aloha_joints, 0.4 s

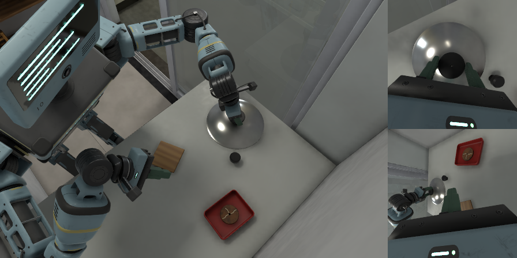R joints 108 27 -50 124 -118 92 91, 505 -32 228, 55 48 -68, 3 -83 -56, 0. L joints 117 56 -81 105 -112 92 82, 575 341 65, 29 19 -94, 57 -82 1, 63. Torso joints 318. Base. Camera 706 -201 976, -24 40 -89, 87 50 -1
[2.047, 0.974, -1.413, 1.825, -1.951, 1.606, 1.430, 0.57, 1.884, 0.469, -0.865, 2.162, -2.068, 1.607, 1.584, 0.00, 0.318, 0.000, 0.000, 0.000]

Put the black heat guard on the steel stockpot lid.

[2.027, 0.975, -1.419, 1.829, -1.967, 1.589, 1.438, 0.48, 1.884, 0.469, -0.865, 2.162, -2.068, 1.607, 1.584, 0.00, 0.318, 0.000, 0.000, 0.000]
